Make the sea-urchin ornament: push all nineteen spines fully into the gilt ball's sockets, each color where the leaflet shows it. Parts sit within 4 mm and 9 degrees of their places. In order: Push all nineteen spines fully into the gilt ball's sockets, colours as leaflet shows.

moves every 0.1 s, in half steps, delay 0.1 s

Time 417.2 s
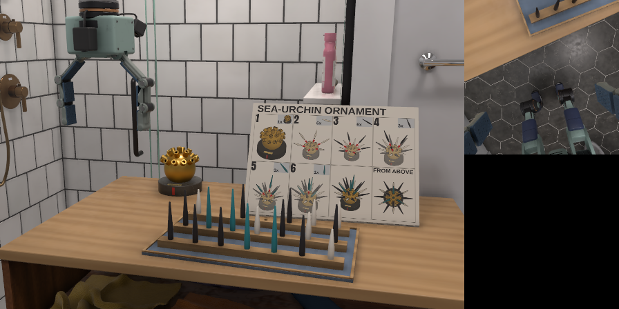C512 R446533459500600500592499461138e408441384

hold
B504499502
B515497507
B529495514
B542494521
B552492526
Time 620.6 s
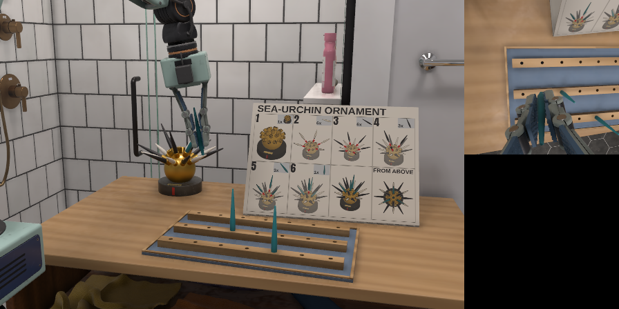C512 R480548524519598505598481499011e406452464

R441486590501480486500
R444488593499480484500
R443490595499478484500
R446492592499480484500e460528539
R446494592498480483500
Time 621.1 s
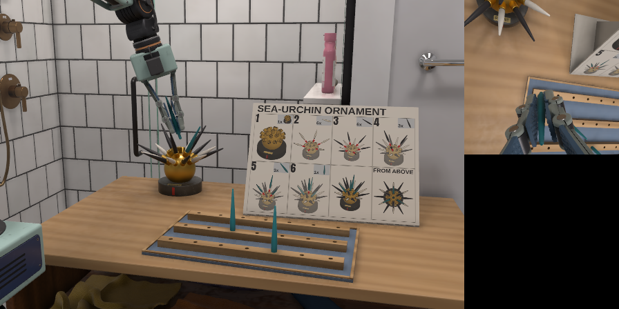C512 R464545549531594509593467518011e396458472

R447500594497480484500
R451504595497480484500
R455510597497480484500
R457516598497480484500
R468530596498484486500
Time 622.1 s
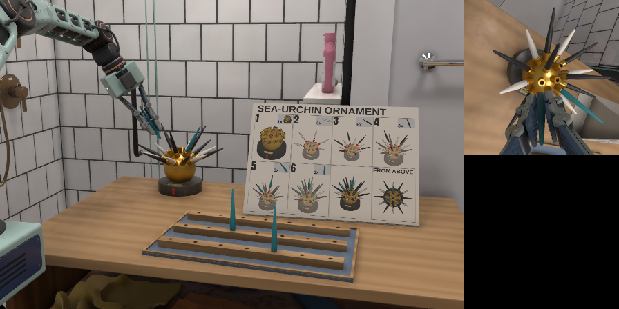C512 R448558593548586514576451542011e393491499

R511516503
hold
hold
hold
R507506499
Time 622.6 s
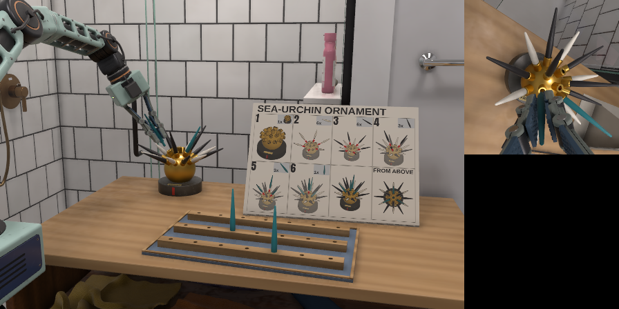C512 R450561594548586515576450542011e394492500

R513512499499500499500
R511514501
R507510502
R504508502
R504508502
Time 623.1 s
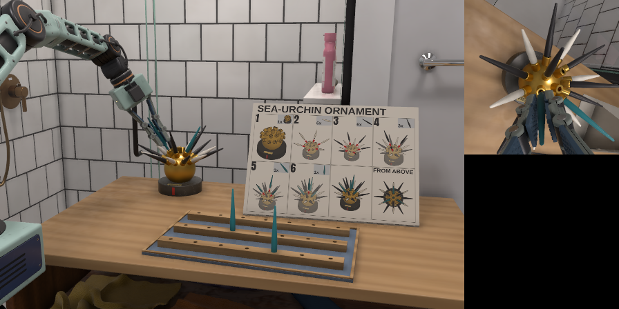C512 R452564594549586514576450542011e395494501

R507512502
R510516502
R510516502
R507514502
R504508502
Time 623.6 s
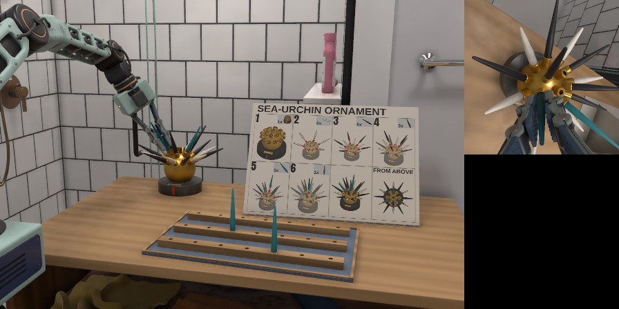C512 R454568595549586515576450542011e396496501

hold
hold
R503504500500500500510
R503504500500500500509
hold
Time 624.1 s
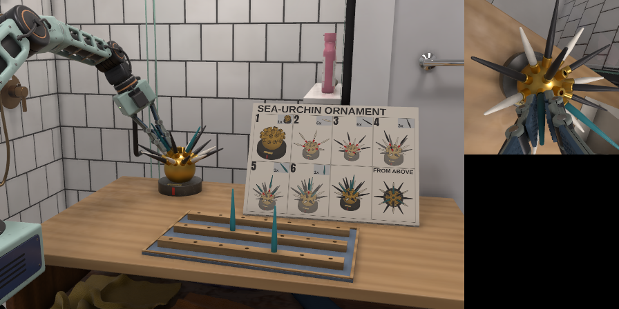C512 R455568595549586514576450542017e396496502

hold
R493490498
R486476496
R478456490500500500506
R474442480
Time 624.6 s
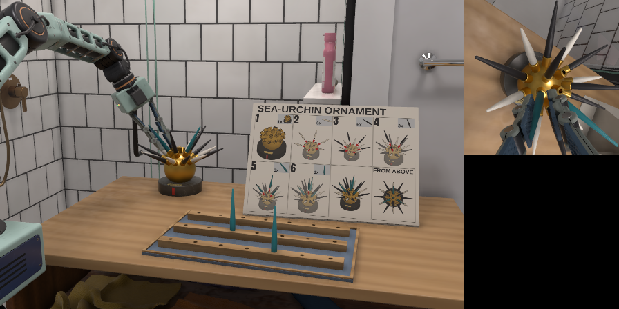C512 R452563594549586515576450542020e395492500

R485434462501500501500
R506432438507500505500e476408444
R528438418511500509500
R542450409515500514500
R550464406518500516500
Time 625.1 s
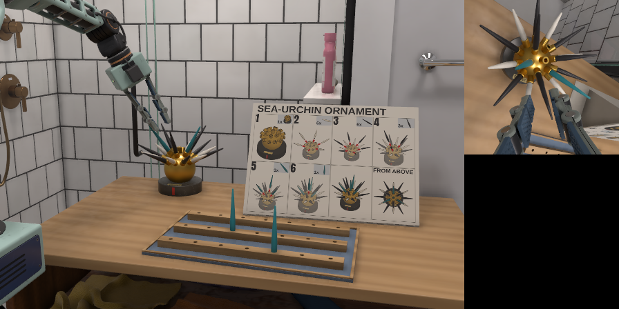C512 R455547577543587522578451539026e391468483

R556474404520500519500
R558482402522500518500
R556492404520500519500
R556500404520500519500
R560504400520500519500
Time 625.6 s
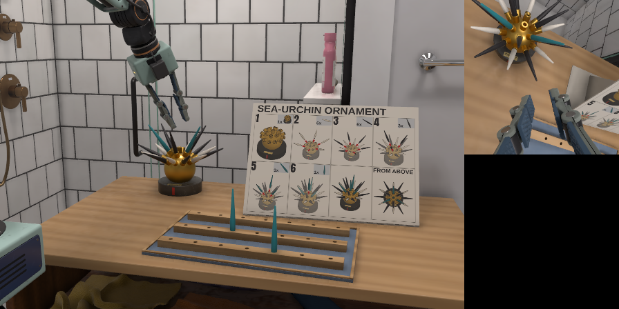C512 R470543551527587541586459530026e405449456

R556508401519500521500
R556514404517498519500
R556518404519498518500e539492457
R558520402520500519500
R556520404520498519500
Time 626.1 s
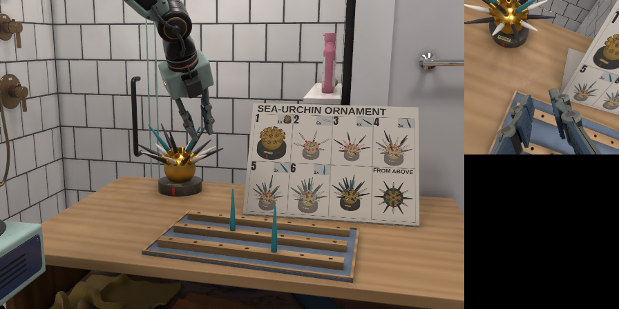C512 R486547525512581557592470524026e417444441

R557524405520498519500
R556524407520498519500
R555528405520498519500
R554528408520498519500
R554528408520498519500
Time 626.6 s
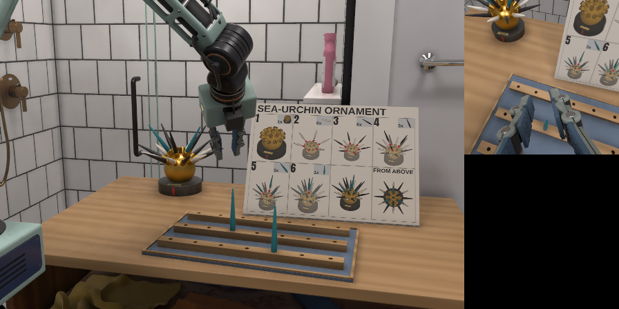C512 R500552502498571571596482521026e432448439

R554530408519498521500
R554530408519498521500
R554530408519498518500
R555528405518498516500
R548526413514498512500
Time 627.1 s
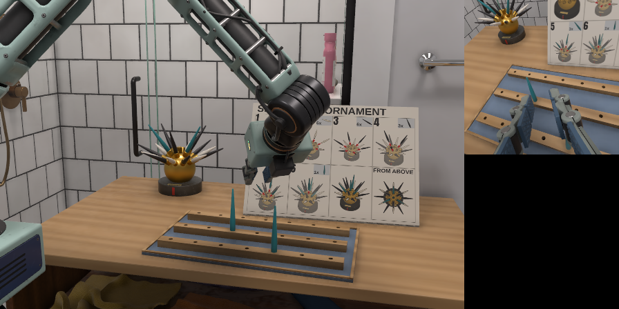C512 R516560475483554583598497522026e462467431

R542524424507500507500
R534518442503500503500
R525512459e523530484
R517508474
hold
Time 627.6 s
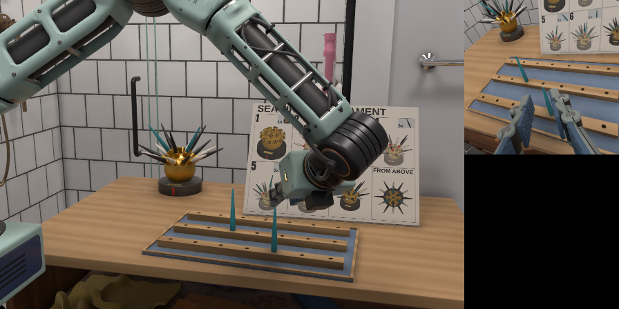C512 R525565460481550584597500522026e472478424

R501502499
hold
R500500500
R498506504
R497520511
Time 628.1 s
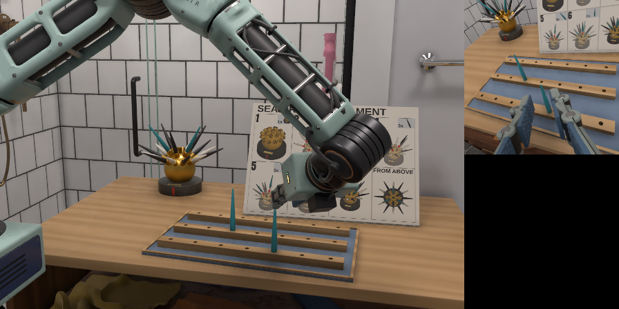C512 R525565460481550584598500522026e472478424

R495540524501500501500
R491560535
R491570541501500501500
R491572541
R491566535
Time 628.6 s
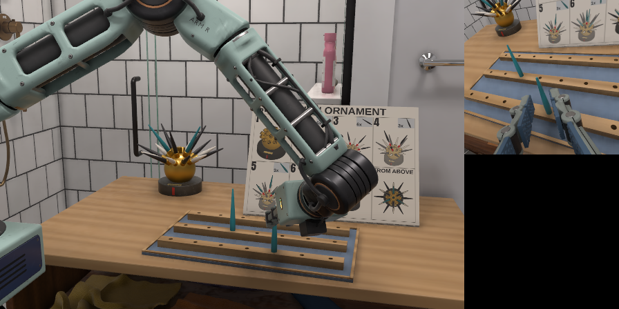C512 R523581469480549585597501522026e477486427

R491554529
R493540522499500499494e510522518
R498528515
R498518510
hold
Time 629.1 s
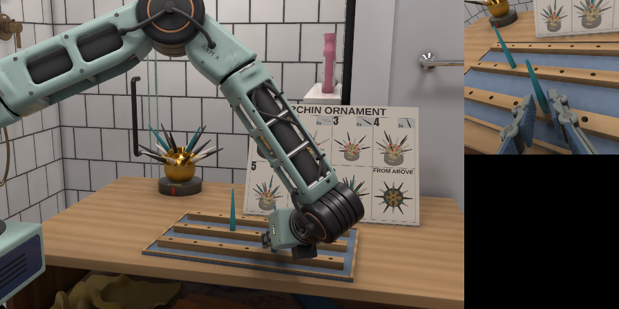C512 R522591475480549585597500522020e480491430

hold
hold
R500500500500500500480
hold
hold
